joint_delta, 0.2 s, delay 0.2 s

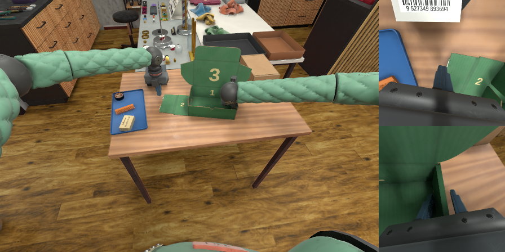R joints 79 48 -106 107 34 -81 77, 806 -304 29, 52 -39 -76, -16 -92 36, 40. L joints 83 27 -101 78 87 -74 41, 895 97 43, 0 -1 -100, -19 -98 1, 0. Torso joints 711. Head -5 50. Camera 137 -6 665, 64 -5 -77, -8 -100 0

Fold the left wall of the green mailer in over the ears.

R491496491494465498521499 L487489486483492518499500
